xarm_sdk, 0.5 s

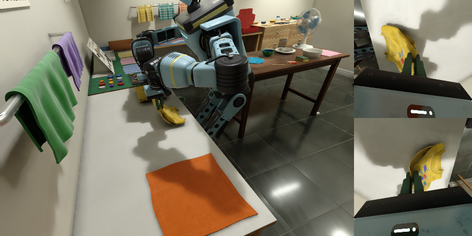R 378 192 910, -7 20 -98, -98 -17 3, 7. L 352 318 909, -1 -20 -98, 99 17 -4, 8. Base. Camera 375 1073 1349, -11 -82 -56, -98 17 -5
right.set_servo_cartesian([378.4, 191.5, 909.7, 178.1, 12.1, -80.6])
right.set_gripper_position(53)
left.set_servo_cartesian([352.2, 318.2, 908.9, -177.6, 11.6, 100.1])
left.set_gripper_position(62)
base.move(0.0, 0.0, 0.0)

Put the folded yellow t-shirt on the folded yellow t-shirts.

right.set_servo_cartesian([358.3, 186.8, 972.8, 180.1, 12.1, -81.3])
right.set_gripper_position(36)
left.set_servo_cartesian([334.9, 314.1, 970.9, -179.3, 11.6, 98.4])
left.set_gripper_position(32)
base.move(0.0, -0.1, 0.0)
